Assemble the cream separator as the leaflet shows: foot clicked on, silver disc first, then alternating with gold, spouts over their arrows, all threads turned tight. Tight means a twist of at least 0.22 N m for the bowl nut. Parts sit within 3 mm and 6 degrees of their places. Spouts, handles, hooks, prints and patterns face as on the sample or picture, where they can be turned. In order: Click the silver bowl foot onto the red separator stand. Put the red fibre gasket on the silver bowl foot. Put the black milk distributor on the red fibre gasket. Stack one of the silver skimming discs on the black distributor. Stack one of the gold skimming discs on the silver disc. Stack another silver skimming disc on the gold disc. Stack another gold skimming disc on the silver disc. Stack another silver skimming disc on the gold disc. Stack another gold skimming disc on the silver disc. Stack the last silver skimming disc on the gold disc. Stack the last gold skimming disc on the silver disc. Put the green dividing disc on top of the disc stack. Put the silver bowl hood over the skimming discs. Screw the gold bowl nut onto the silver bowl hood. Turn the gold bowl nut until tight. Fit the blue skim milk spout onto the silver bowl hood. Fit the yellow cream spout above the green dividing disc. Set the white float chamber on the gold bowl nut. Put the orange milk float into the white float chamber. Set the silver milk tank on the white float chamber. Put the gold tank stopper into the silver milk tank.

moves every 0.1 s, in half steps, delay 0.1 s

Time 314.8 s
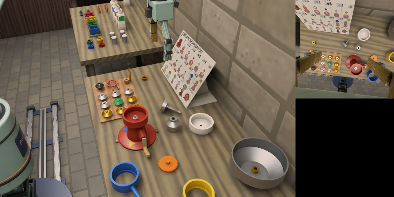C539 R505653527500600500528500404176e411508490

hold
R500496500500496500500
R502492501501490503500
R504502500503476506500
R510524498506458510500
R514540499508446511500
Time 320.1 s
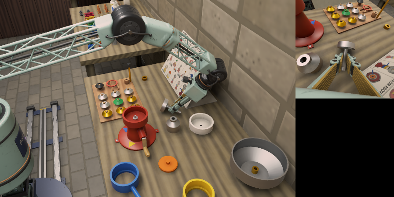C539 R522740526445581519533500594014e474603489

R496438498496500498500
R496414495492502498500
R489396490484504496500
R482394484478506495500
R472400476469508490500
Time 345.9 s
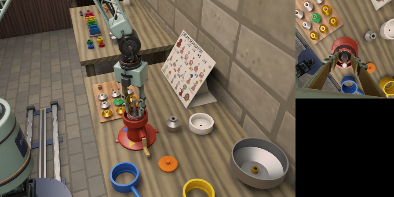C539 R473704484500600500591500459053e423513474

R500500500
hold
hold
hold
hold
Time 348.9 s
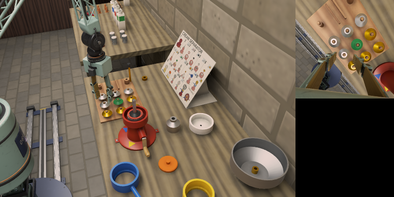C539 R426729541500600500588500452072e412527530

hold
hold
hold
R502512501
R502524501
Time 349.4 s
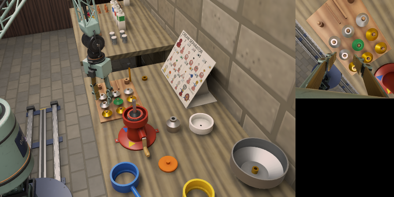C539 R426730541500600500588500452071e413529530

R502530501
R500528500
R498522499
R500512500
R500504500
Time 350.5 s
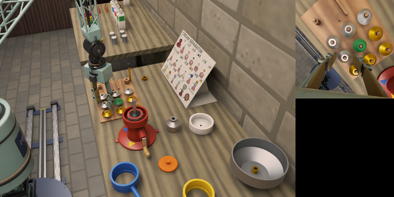C539 R426737541500600500588500452061e417535534

hold
hold
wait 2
R500488500
R501470498
R502444496
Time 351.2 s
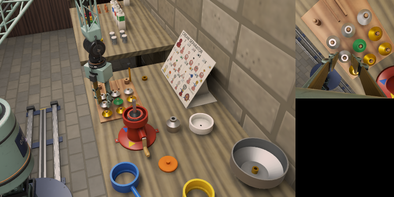C539 R426734541500600500588500452054e416532532

R505422494
R516408483
R526406468
R537412456
R542418450
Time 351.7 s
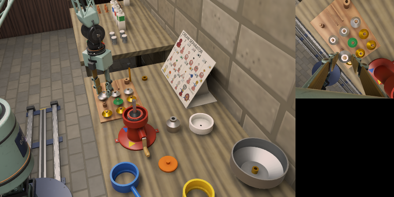C539 R431711535500600501588500452054e405513515

R550426443
R555432439
R558438433
R559444431
R561448428
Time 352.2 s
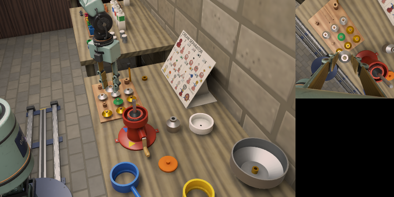C539 R445693518499600501588501452054e401502494

R561450426
R561454426
R562456424
R565460424
R565466424
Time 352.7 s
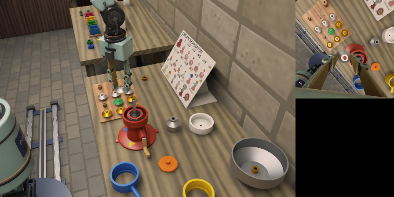C539 R462680498499600502588501452054e400497478

R561482426
R555500434
R538516457
R517524480
R505516496
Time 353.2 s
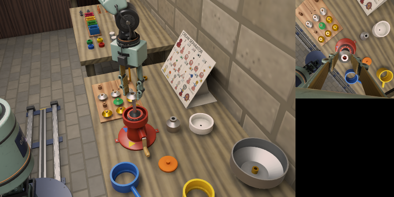C539 R473680484499600501588502452054e406500470

hold
hold
R500502500
hold
hold
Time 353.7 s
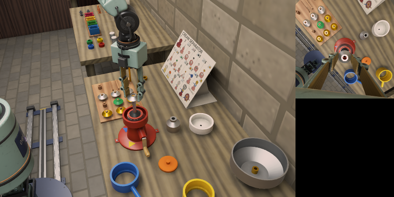C539 R473681484500600500588500452054e407500471

R500512500
R500528500
R500542500
R500548500
R500560500
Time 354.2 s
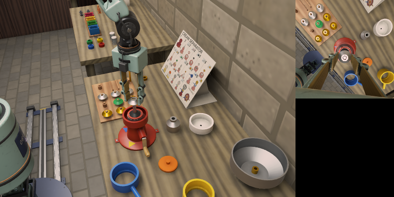C539 R473689484499600500588500452054e412505472

R501570498
R500562500
R500544500
R500526500
R500516500501500498517
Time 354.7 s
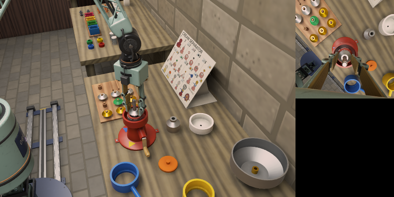C539 R474703484499600500588500452054e423513474

R500508500
R500504500
hold
hold
hold
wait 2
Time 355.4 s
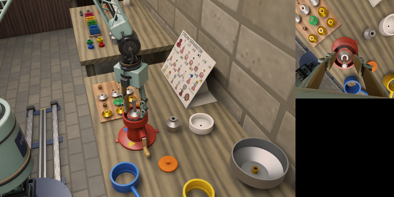C539 R473704484500600500588500452072e423513474

R500488500
R500470500
R499444502
R497424505
R493408514
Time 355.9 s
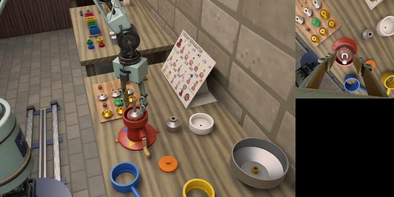C539 R473693485500600500588500452072e415507473

R487406525
R475426548
R464454569
R459496582
R456528583
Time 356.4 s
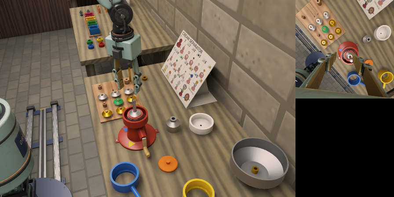C539 R466678499501600500588499452072e400497479

R458554580
R458564575
R463570571
R466574565
R469582558
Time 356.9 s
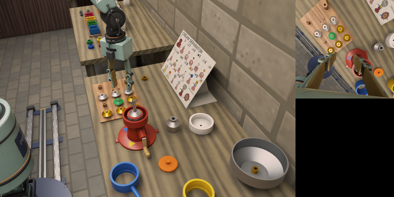C539 R456694518500600499588499452072e406505495

R474590550
R481598535
R485602524
R490598515
R494588511
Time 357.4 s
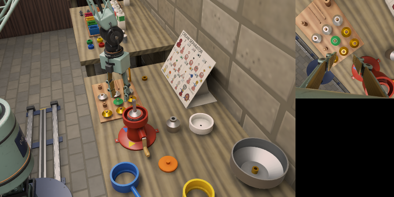C539 R451720527499600499588500452072e420523510

R497562505
R499540502
R498518499
hold
hold
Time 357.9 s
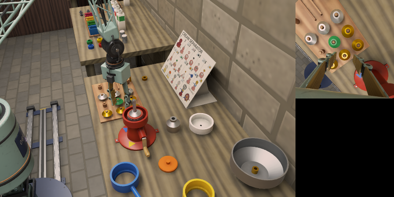C539 R451730528500600500588500452072e426530514

hold
R500512500
R498524499
R500530500
R500528500
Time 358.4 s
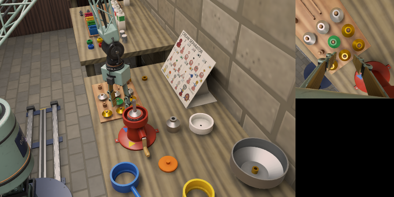C539 R450734528500600500588500452072e429534515

R500520500
R500514500
R500506500
hold
hold
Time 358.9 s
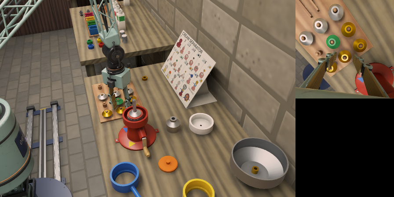C539 R450737528500600500588500452072e431537516

R500500500500500500481
hold
hold
hold
hold
hold
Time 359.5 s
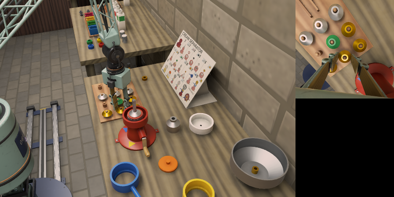C539 R450737528500600500588500452055e431537516

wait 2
R500488500
R500472500
R500446500
R501424498
R503406495
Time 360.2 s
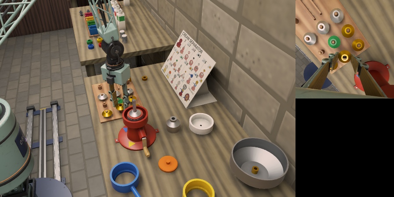C539 R451726528500600500588500452055e424528513

R504400488
R510400481
R514402473
R519408465
R523412456
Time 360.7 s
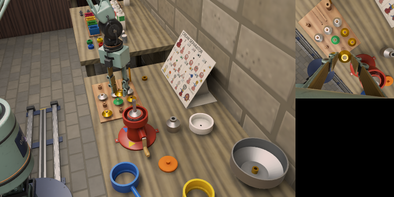C539 R453700522500600501588500452055e408508499

R530418443
R536428435
R541440427
R544450421
R545462415
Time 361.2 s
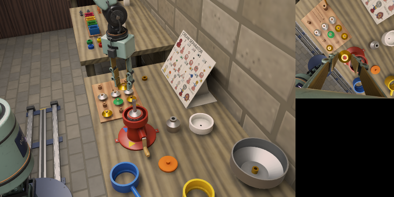C539 R463681504500600501588501452055e401499482

R547472414
R545490415
R539506426
R525520452
R513524480
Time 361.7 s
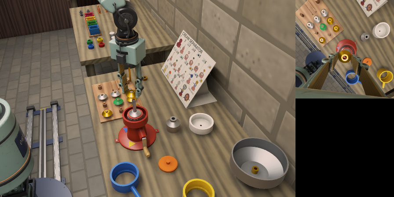C539 R473679485499600502588502452055e405499470

R505516494
hold
hold
hold
R500514500498500499500
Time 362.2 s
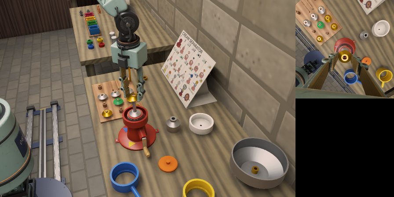C539 R473681484500600500588500452055e406500471

R500528500
R500542500
R498546499
R500558500
R500566500
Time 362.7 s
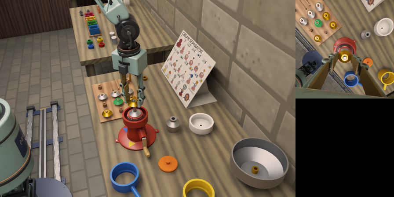C539 R473692484500600500588500452055e415506473

R501558498
R500542500
R500526500
R502516501501500498517
R498506499
